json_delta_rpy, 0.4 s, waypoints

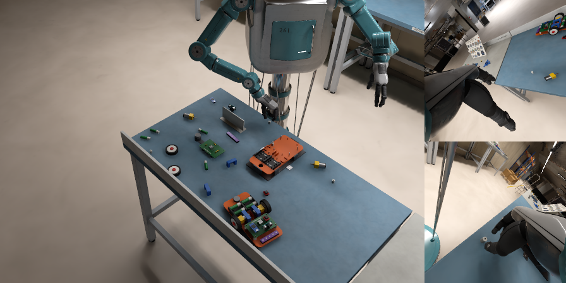R 256 -96 42, 3 4 -100, 58 81 5, 14, tips 15 27 124, 16 67 125, 6 44 74. L 467 279 327, 0 0 -100, -100 0 0, 96, tips 15 12 123, 21 -106 124, 4 -106 125. Base. Camera 1809 -462 1389, -72 4 -69, 6 100 0

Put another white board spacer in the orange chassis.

{"right": {"position": {"x": -3.8, "y": 4.2, "z": -24.0}, "rotation": {"roll": -0.1, "pitch": -0.1, "yaw": 0.0}, "grip": 0.05, "thumb": {"thumb_x": 0.0, "thumb_y": 8.4, "thumb_z": -2.0}, "index": {"index_x": 0.0, "index_y": -7.4, "index_z": -2.0}, "middle": {"middle_x": 0.0, "middle_y": 0.0, "middle_z": -3.0}}, "left": {"position": {"x": -0.2, "y": 0.1, "z": 0.1}}}
